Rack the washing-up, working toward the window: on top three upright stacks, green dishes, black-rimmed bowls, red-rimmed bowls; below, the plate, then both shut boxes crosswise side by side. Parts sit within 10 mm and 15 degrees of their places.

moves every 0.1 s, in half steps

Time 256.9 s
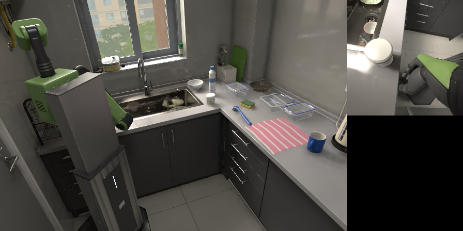C530 R349706565455586522588547496022t515528624i521566626m504566625r487566622e415664532

R579542449484504476500
R582542455485504474500
R585542457487504473500
R585540460487504473500
R585540463487504473500
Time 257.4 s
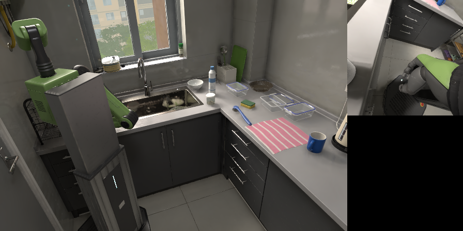C530 R372717553477597511596524488022t515528624i521566626m504566625r487566622e424657523

R587540467488502474500
R589538468490502472500
R587536470490502472500
R582536470491502477500
R568530477493502481500
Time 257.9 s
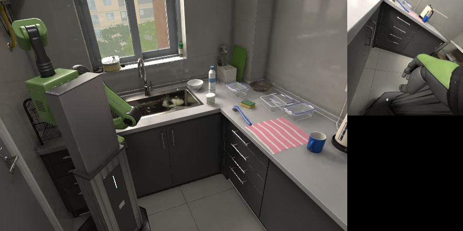C530 R397728544501600501599499484022t515528624i521566626m504566625r487566622e430651520

R550520482495502485500
R529510491
R511504496498500496500
hold
R498500499500500500500
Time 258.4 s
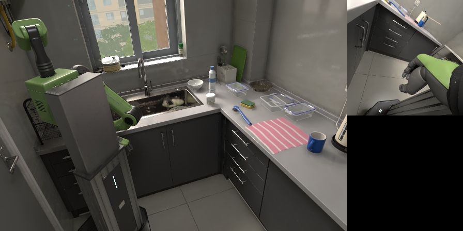C530 R404731541509600498598491484022t515528624i521566626m504566625r487566622e431650520

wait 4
R500500500
hold
hold
B500500502
B500500510
B500500521
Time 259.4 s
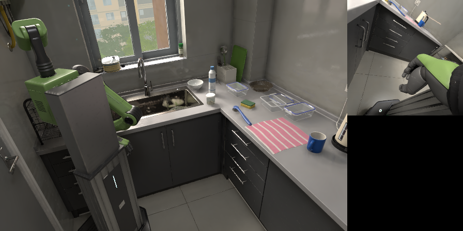C530 R404731541508600498598491485022t515528624i521566626m504566625r487566622e431649520

R499500501 B500500532
B500500542
B500500551
B500500559
B500500566
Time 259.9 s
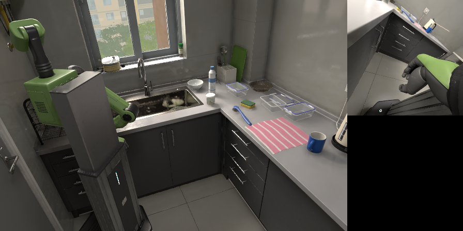C530 R394731547509600500600491501022t515528624i521566626m504566625r487566622e424649530

B500500572
B500500576
B500500578
B500500580
B500500581
